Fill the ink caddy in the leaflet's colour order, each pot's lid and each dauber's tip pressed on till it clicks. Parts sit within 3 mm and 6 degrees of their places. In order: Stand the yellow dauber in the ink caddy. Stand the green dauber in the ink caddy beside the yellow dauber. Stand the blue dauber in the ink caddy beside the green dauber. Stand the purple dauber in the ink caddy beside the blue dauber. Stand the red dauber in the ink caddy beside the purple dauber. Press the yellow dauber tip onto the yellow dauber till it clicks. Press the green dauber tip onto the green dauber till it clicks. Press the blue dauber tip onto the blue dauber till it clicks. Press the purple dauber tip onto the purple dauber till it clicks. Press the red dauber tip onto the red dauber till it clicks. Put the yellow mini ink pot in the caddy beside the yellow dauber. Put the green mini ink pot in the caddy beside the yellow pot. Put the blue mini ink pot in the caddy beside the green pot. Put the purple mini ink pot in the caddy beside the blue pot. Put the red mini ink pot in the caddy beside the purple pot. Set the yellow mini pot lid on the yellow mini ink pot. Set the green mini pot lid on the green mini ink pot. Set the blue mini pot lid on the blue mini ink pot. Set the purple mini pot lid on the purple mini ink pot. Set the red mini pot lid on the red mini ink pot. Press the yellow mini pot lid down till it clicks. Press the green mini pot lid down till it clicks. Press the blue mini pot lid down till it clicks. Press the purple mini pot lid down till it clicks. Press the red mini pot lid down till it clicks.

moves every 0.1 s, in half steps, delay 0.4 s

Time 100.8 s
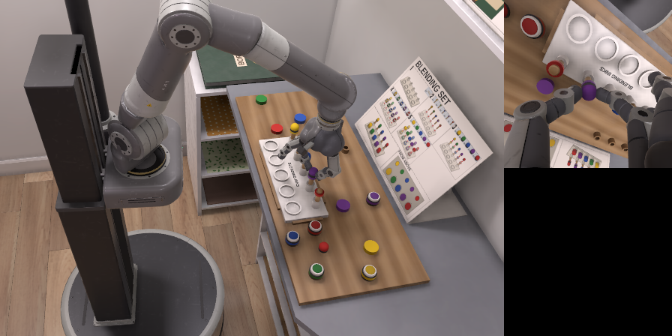C547 R558750486498600503431497573018t500480674i530596675m500521676r470608670e476631470

hold
R498508501t500515494m500474490r500500499
R498496501t500501500m500499500r500502499
R498496501t500499500m500501500
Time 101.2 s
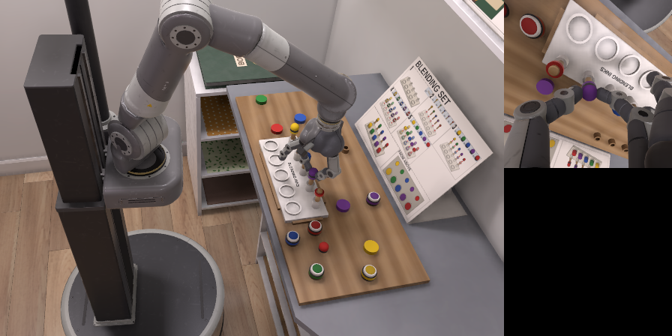C547 R559750486498600503431497573018t500481674i530595676m500522676r470603673e476631470

Rt500498500m500502500
Rt500497500m500502500
R500496500t500497499
R500484500
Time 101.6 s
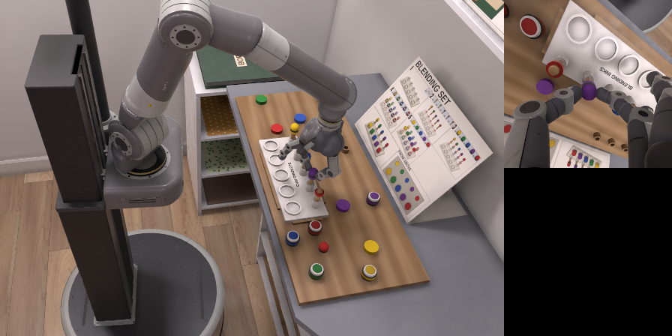C547 R558749486497600503431496573019t500479674i530595676m500522677r470601674e476631470

R501472497t500496500i500510495m500501500r500507495
R501458487500498500500t500495501i500516491m500502500r500512492
R505452468500494500500t500495502i500517491m500502501r500517488
R507464441500490500500i500516490m500502501r500514489
